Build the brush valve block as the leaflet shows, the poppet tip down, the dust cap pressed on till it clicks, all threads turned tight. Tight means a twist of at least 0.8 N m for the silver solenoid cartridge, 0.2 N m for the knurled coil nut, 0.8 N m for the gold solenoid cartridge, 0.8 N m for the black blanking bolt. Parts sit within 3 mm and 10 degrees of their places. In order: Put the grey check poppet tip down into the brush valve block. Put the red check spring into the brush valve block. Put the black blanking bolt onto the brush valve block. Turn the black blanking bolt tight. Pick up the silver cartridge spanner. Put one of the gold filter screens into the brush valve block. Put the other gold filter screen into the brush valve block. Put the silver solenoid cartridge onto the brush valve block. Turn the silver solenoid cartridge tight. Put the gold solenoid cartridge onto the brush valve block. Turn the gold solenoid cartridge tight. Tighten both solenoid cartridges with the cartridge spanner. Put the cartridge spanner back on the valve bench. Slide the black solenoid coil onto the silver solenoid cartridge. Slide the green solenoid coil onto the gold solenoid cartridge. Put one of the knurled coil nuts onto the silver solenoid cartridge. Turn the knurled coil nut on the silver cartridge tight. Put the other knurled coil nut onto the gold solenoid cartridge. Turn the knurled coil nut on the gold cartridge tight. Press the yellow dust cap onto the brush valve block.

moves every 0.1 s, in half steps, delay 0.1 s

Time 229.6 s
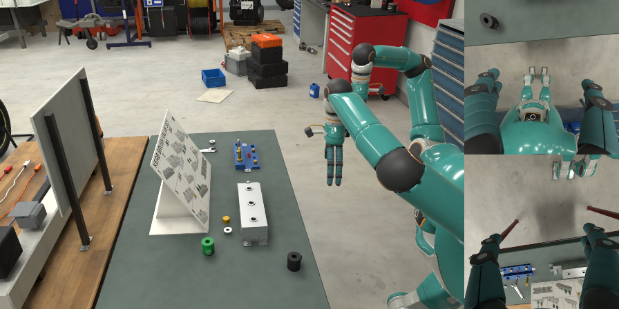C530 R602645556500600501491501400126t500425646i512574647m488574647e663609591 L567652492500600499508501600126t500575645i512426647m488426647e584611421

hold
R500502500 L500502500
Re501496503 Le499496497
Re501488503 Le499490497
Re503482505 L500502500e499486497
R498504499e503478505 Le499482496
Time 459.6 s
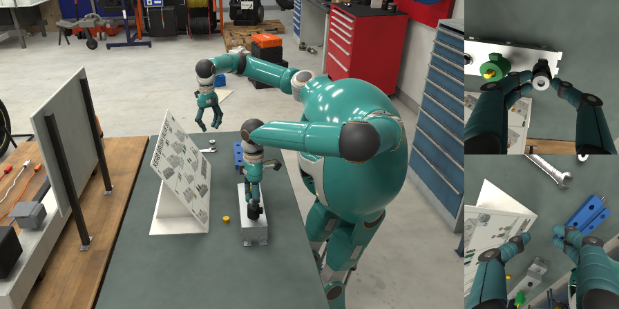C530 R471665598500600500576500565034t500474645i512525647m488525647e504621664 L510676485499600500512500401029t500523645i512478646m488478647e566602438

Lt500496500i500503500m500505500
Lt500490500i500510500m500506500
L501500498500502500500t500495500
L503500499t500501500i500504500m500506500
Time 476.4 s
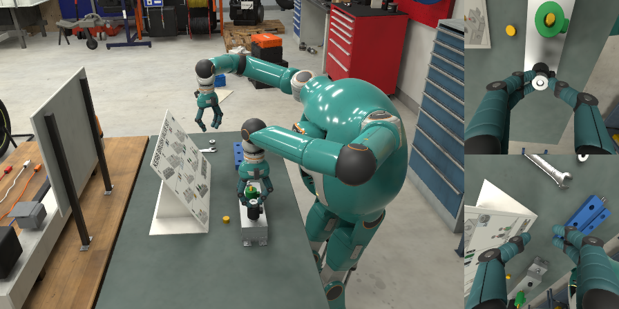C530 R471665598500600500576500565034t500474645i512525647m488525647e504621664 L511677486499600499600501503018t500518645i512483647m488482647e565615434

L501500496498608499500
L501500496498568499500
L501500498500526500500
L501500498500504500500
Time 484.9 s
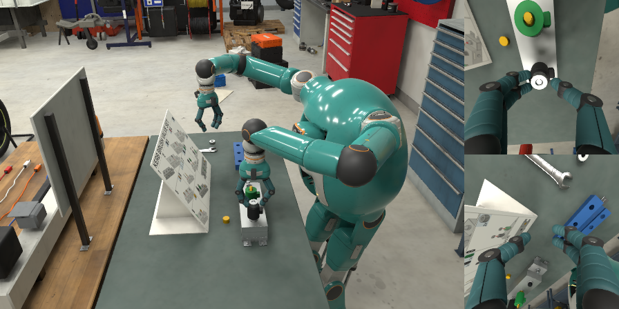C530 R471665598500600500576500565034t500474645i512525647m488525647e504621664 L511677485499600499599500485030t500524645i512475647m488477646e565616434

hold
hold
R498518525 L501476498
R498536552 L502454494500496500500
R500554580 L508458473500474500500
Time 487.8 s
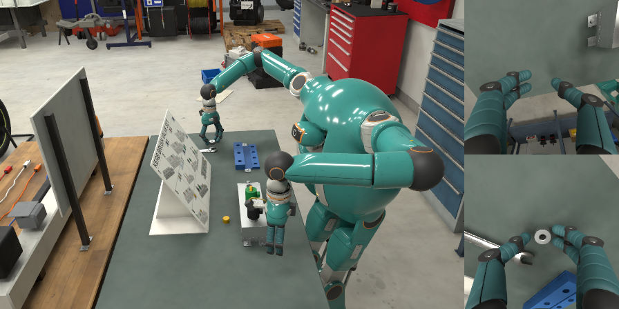C530 R469705645500600500576500565034t500474645i512525647m488525647e527621684 L523676438501600500526500597031t500524645i512476647m488476646e596613424

Rt500504500i500494500m500495500
Rt500504500i500494500m500495500
Rt500504500i500494500m500495500
Rt500504501i500494500m500495500
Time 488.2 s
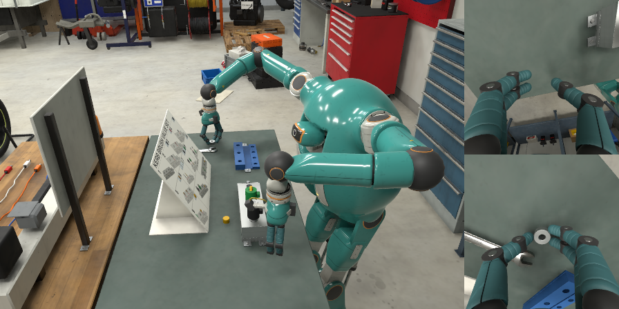C530 R469705645500600500576500565022t500479645i512517647m488518647e527621684 L523676438501600500526500597031t500524645i512476647m488476646e596613424

Rt500501500i500498499m500499499
Rt500505498i500495498m500496498
Rt500511495i500492496m500492497
Rt500513495i500490496m500490497
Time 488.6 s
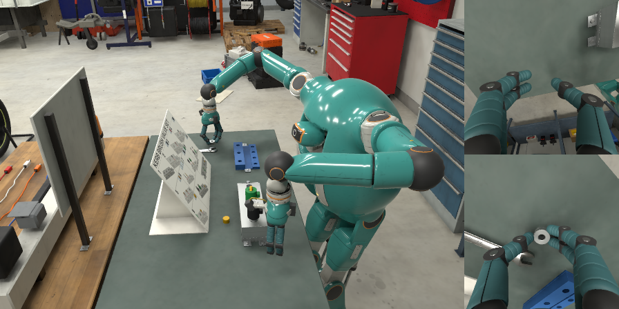C530 R469705645500600500576500565019t500480645i512516647m488517646e527620684 L523676438501600500526500597031t500524645i512476647m488476646e596613424

hold
Rt500512496
hold
hold
R501478498
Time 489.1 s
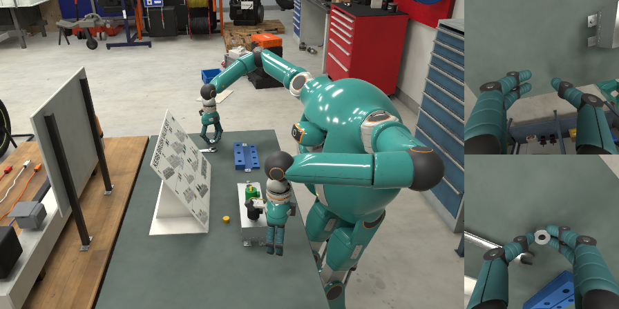C530 R469705645500600500576500565018t500481645i512515646m488517646e527621684 L523676438501600500526500597031t500524645i512476647m488476646e596613424

R501458496500498500500
R505454485500488500500
R511460466500472500500
R520468437500450500500
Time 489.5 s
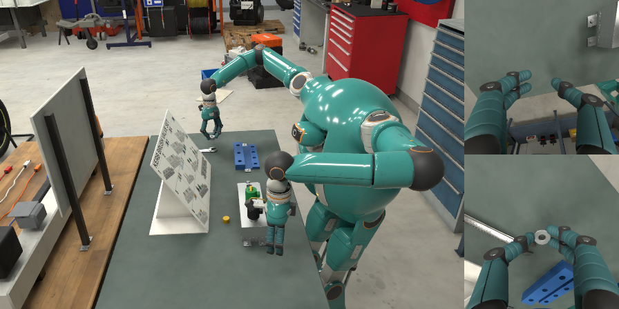C530 R470696641500600500569500572018t500481645i512515646m488517646e528618684 L523676438501600500526500597031t500524645i512476647m488476646e596613424

R526474410500428500500
R532478393500414500500e459522478
R535478383500406500500e444528465
R536476381500404500500e436532457
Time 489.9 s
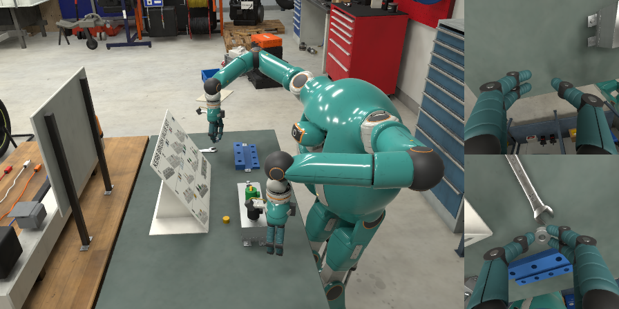C530 R476690619500600500514500599018t500481645i512515646m488517646e519622679 L523676438501600500526500597031t500524645i512476647m488476646e596613424

R536476381500404500500
R536476379500404500500
R536476381500406500500
R536476379498404499500
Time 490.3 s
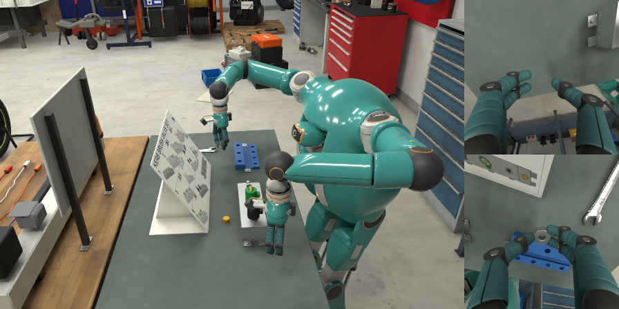C530 R483686596500600500453499588018t500481645i512515646m488517646e508628669 L523676438501600500526500597031t500524645i512476647m488476646e596613424

R536478379498404499500e435516395
R536478379498404499500
R536476379500404500500
R536476381500404500500
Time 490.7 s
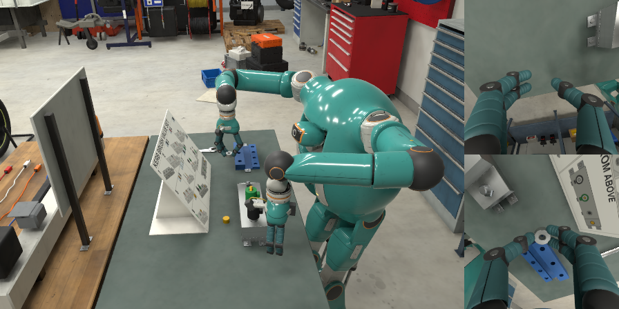C530 R492680566500600500403500525018t500481645i512515646m488517646e490633640 L523676438501600500526500597031t500524645i512476647m488476646e596613424

R536476381498404499500e472490376
R536476379498404499500e484466378
R536476379497404501500e495466377
R536474379497402501500e506478376
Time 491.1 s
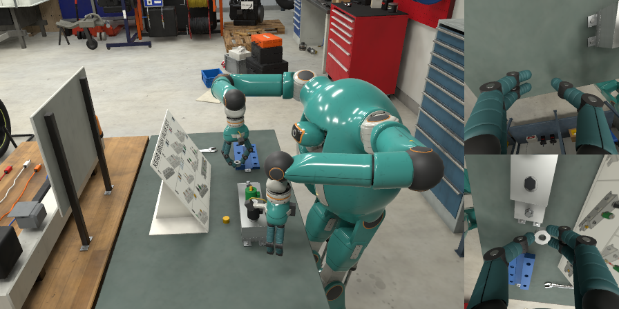C530 R499675543500600500407500463018t500481645i512515646m488517646e486630619 L523676438501600500526500597031t500524645i512476647m488476646e596613424

R535478383498404499500e517486380
R533478389497410501500
R530480400497420501500
R524486424498438499500
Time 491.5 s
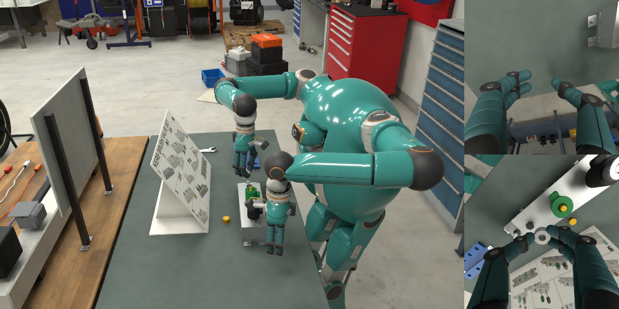C530 R507670515500600501459501409018t500481645i512515646m488517646e491625587 L523676438501600500526500597031t500524645i512476647m488476646e596612424

R516490449498458499500
R506494475497478501500
R501498492497492501500
hold
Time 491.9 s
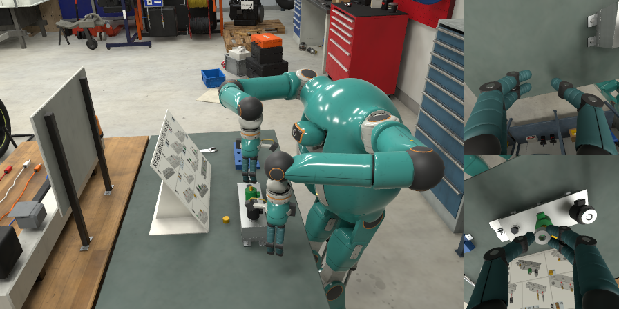C530 R509669508500600500478500402018t500481645i512515646m488517646e494623580 L523676438501600500526500597031t500524645i512476647m488476646e596612424

hold
R499512497
R497524495
R497526497
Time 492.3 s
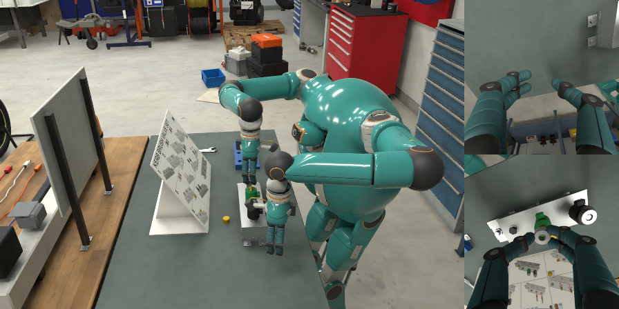C530 R509671508500600500478500402018t500481645i512515646m488517646e494625580 L523676438501600500526500597031t500524645i512476647m488476646e596612424

R499520497499500502500
R500516500
R500516500
hold
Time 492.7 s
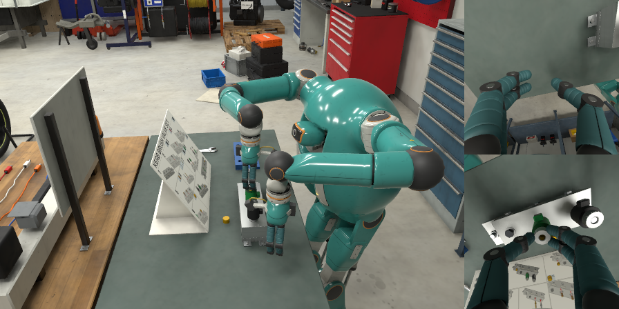C530 R509675507499600499479499402018t500481645i512515646m488517646e494627580 L523676438501600500526500597031t500524645i512476647m488476646e596612424

hold
hold
R498504499500522500500
R498504499503548499500
R498504499503578499500
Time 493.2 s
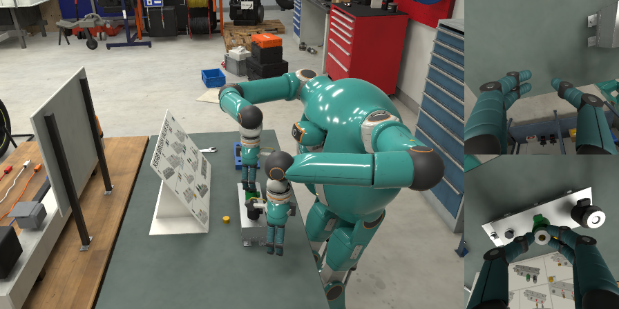C530 R509675507499600499468499405018t500481645i512515646m488517646e494627580 L524676438501600500526500597031t500524645i512476647m488476646e596612424

R498504499500598500500
R498504499500610500500
R498504499501612498500
R498504499503610499500
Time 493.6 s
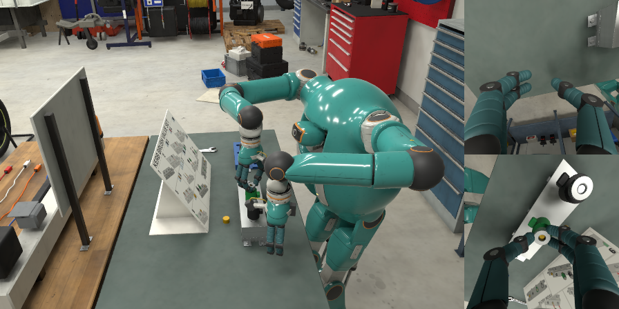C530 R509675507499600500419499442018t500481645i512515646m488517646e494627580 L524676438501600500526500597031t500524645i512476647m488476646e596612424

R498504499503610499500
R497504501502610501500e498506499
R497504501500612500500
R497504501500612500500
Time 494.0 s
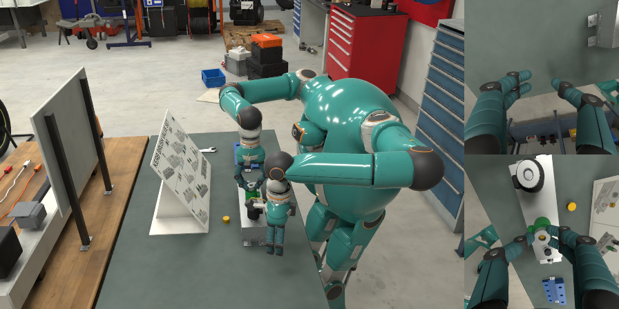C530 R509675507500600500402500520018t500481645i512515646m488517646e494626580 L523676438501600500526500597031t500524645i512476647m488476646e596613424

R497502501503612499500
R497504501503612499500
R497504501501612498500
R497504501500610500500t500513495i500492498m500490497
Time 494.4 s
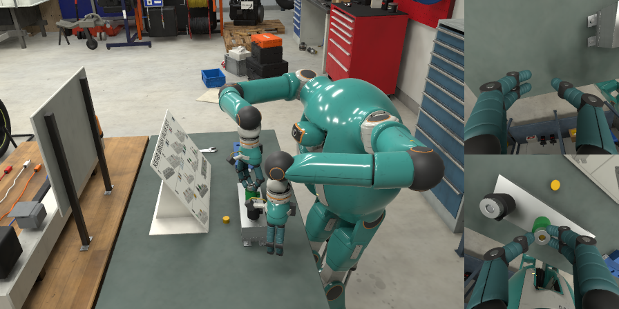C530 R508675507501600500448500586018t500481645i512515646m488517646e494626580 L523676438501600500526500597031t500524645i512476647m488476646e596613424

R499504502502610501500
R499504502503610499500
R499504502501612498500
R499504502501612498500e499506502
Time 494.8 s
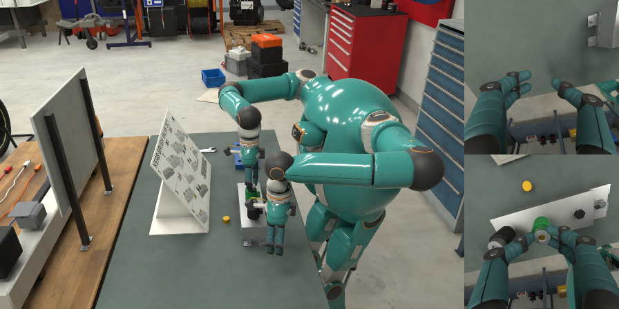C530 R508675507500600500527500596018t500481645i512515646m488517646e494625580 L523676438501600500526500597031t500524645i512476647m488476646e596613424

R499504502503612499500
R499504502503610499500
R499504502502610501500
R501504503502612501500
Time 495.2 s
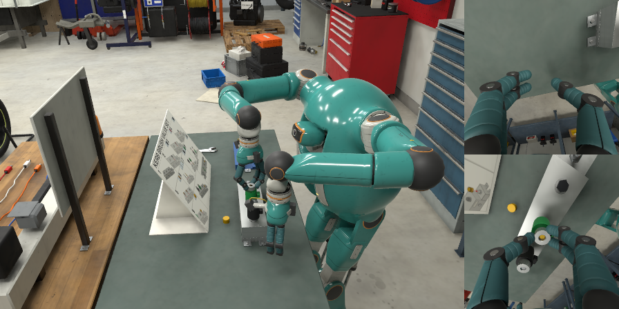C530 R508675507500600499593500536018t500481645i512515647m488517646e494625581 L523676438501600500526500597031t500524645i512476647m488476646e596613424

R501504503501612498500
R500504500501612498500
R500504500501612498500
R500504500503612499500e501504498
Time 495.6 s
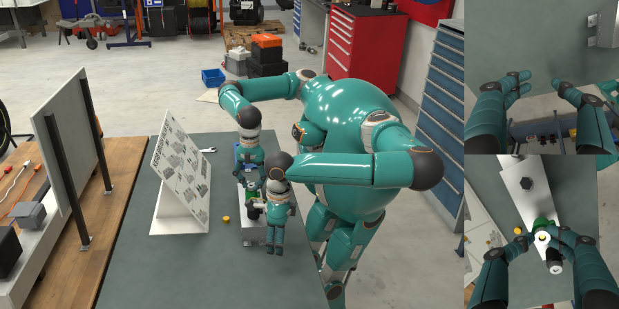C530 R508675507500600499590500456018t500481645i512515647m488517646e494624581 L523676438501600500526500597031t500524645i512476647m488476646e596613424

R500504500503602499500
R500504500500566500500
R500504500500524500500
hold
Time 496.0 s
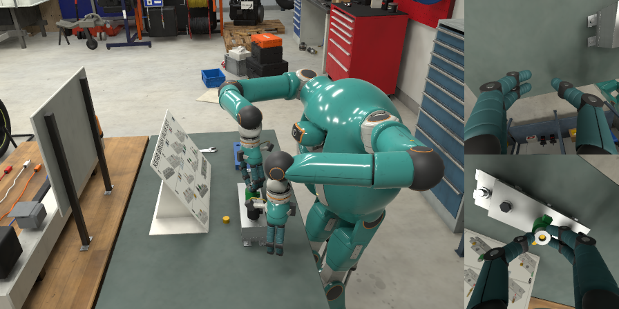C530 R509675507499600499551499414018t500481645i512515647m488517647e494624581 L523676438501600500526500597031t500524645i512476647m488476646e596613424

hold
Rt500506498i500496499m500495498
R500504500500496500500t500501500i500499500m500499500
R498504499500478500500t500499500i500502500m500501500
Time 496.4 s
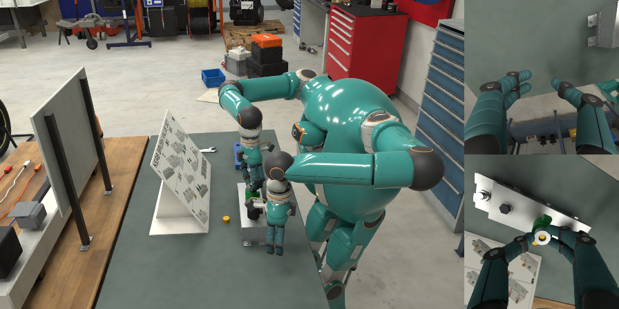C530 R509675507499600499550499414019t500481645i512515647m488517647e494624581 L523676438501600500526500597031t500524645i512476647m488476646e596613424

R498504499500454500500t500498500i500503500m500503500
R499504502500424500500t500497500i500504500m500504500
R499500502500398500500t500497500
R498498499499386502500t500498500i500505500m500503500
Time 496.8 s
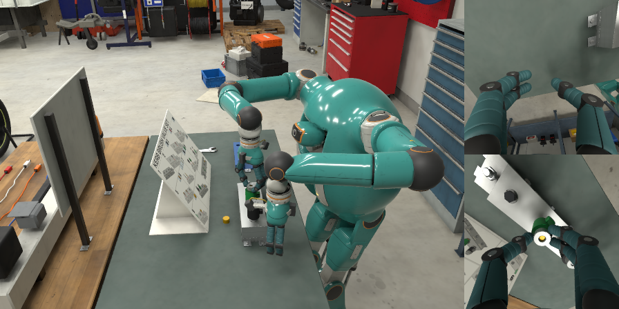C530 R508676508500600499582500443025t500478645i512519647m488520647e494625581 L523676438501600500526500597031t500524645i512476647m488476646e596613424

R498500499497384501500
R498500499498384499500
R498500499500384500500i500501500
R501500498499384502500
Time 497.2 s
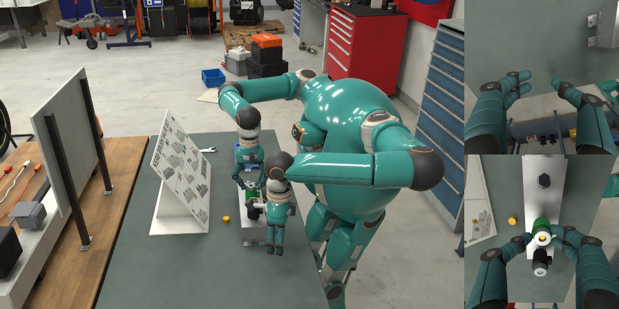C530 R508676507501600499597500526029t500477645i512523647m488522647e494626581 L523676438501600500526500597031t500524645i512476647m488476646e597613424

R501500498497386501500
R500500500497384501500
R500500500499384502500
R501500498499386502500
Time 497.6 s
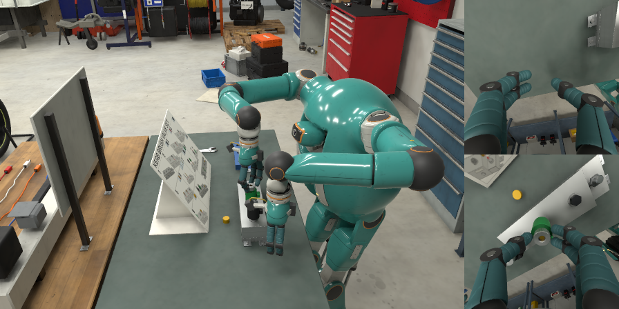C530 R508676507501600499543500590029t500477645i512523647m488523647e494626581 L523676438501600500526500597031t500524645i512476647m488476646e597613424

R501500498500384500500
R501500498500384500500
R500500500498386499500
R500500500497384501500
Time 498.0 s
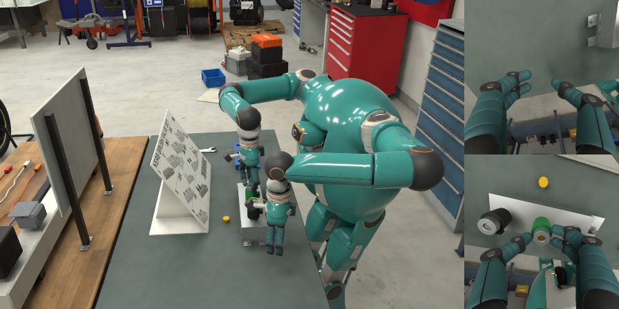C530 R508676507501600500459500591029t500477645i512523647m488523647e494626580 L523676438501600500526500597031t500524645i512476647m488476646e596613424

R502500501497384501500
R502500501499384502500
R502500501500384500500
R500500500500386500500
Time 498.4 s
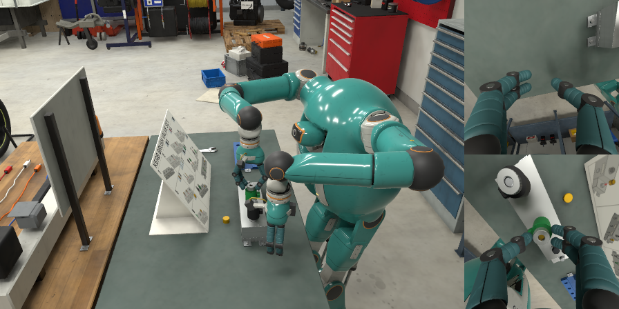C530 R508676507500600500404500527029t500477645i512523647m488523647e494627580 L523676438501600500526500597031t500524645i512476647m488476646e596613424

R500500500498384499500
R500500500497382501500
R502500501499384502500
R501500503500386500500
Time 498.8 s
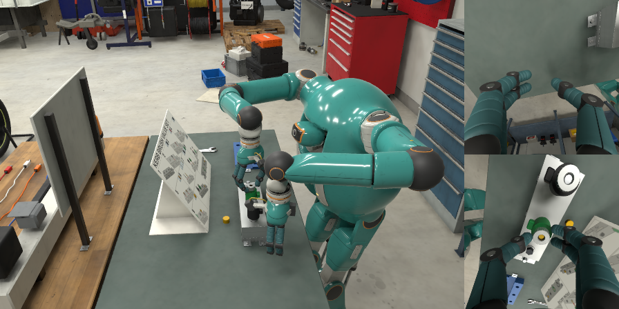C530 R509676507499600500424499435029t500477645i512523647m488523647e494627580 L523676438501600500526500597031t500524645i512476647m488476646e596613424

R499502502500394500500
R500502500500432500500
R500500500500476500500
hold
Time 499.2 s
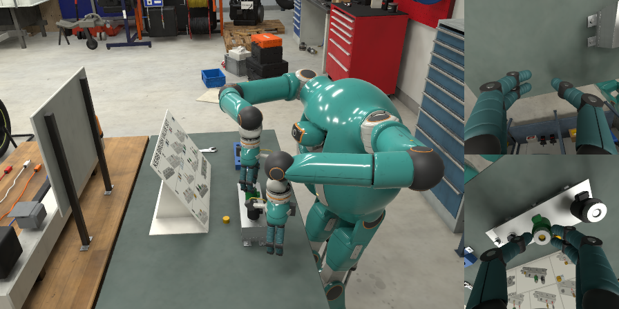C530 R509676507499600500465500406029t500477645i512523647m488523647e494627580 L523676438501600500526500597031t500524645i512476647m488476646e596613424

hold
Rt500503501i500495500m500496500
R502500501t500508500i500492500m500492500
Rt500504499i500496499m500497499
R501500503t500501500i500496500m500497500
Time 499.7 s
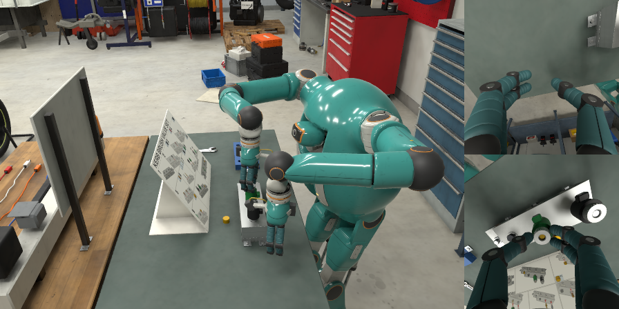C530 R509676507499600500465500406021t500481646i512518647m488519647e494627580 L523676438501600500526500597031t500524645i512476647m488476646e596613424

Rt500503499i500497499
R500500500500504500500t500508498i500494498m500493498
R500500500500524500500t500510497i500492497m500491497
R502500501500548500500
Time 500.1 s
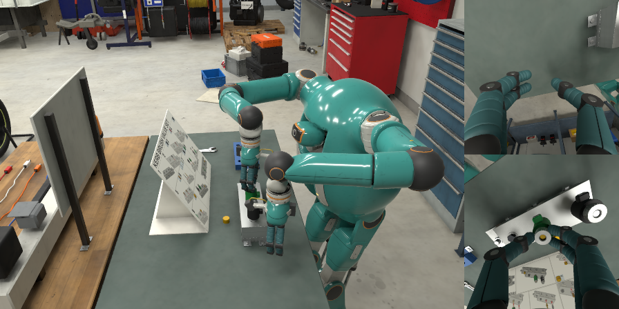C530 R509676508499600500462500407019t500482645i512517647m488518647e494627580 L523676438501600500526500597031t500524645i512476647m488476646e596613424

R502500501500578500500
R503500499501602498500
R501500498501612498500i500492498
R501500498503616499500t500509496i500492497m500491497e501504496
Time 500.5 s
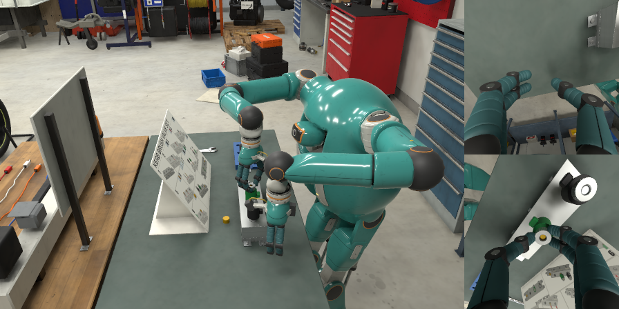C530 R509676507500600500421500439018t500482645i512517647m488518647e494627580 L523676438501600500526500597031t500524645i512476647m488476646e596613424

R501500498502616501500t500511496i500491497m500490497
R501500498500616500500t500512495i500490496m500489496
R500500500500616500500
R500500500501616498500
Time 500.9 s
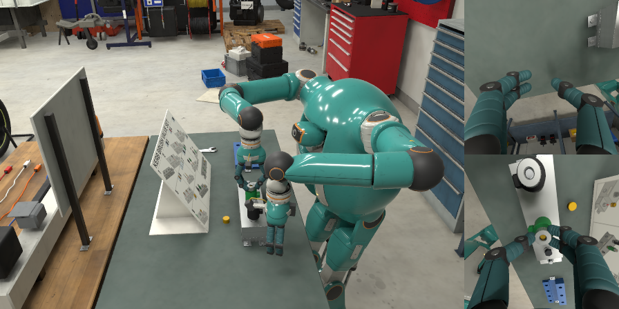C530 R509676507500600500402500520018t500482645i512517646m488518647e494627580 L523676438501600500526500597031t500524645i512476647m488476646e596613424

R500500500501616498500i500490497
R500500500503616499500
R500500500503616499500
R500500500500614500500e500504500
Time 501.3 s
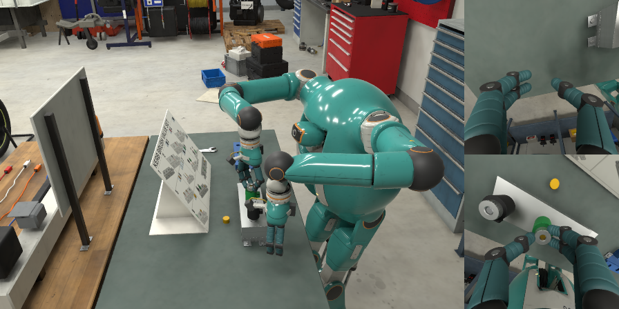C530 R509676507501600500462500593018t500482645i512517646m488517646e494626580 L523676438501600500526500597031t500524645i512476647m488476646e596613424

R500500500500616500500
R500500500501616498500
R499500502503616499500
R499500502503614499500
